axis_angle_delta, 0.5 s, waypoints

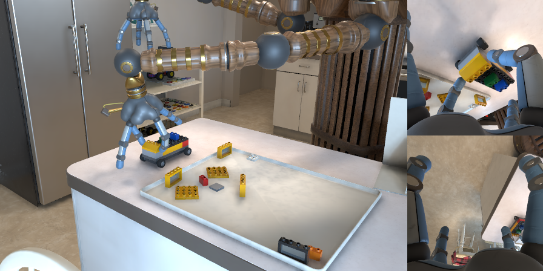R 752 -351 1233, 0 0 -100, 0 100 0, 195, tips 0 -110 179, 109 0 179, 0 109 179, -109 0 179. L 862 182 985, -23 -13 -96, 49 -87 0, 69, tips 0 44 178, 134 0 167, 0 -44 179, -136 0 166. Base. Camera 1128 1309 1439, -35 -87 -35, -93 37 1

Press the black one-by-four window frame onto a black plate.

right position: 0.0 0.0 0.0; ring: 0.0 0.0 0.0
left position: -0.6 1.9 4.0; rotation: 0.07 -0.15 -0.99 3.1; gripper: 5.3; thumb: 0.0 -0.9 0.0; index: 1.1 0.0 -0.9; middle: 0.0 1.0 0.0; ring: -1.0 0.0 -0.8
base: 0.0 0.0 0.0
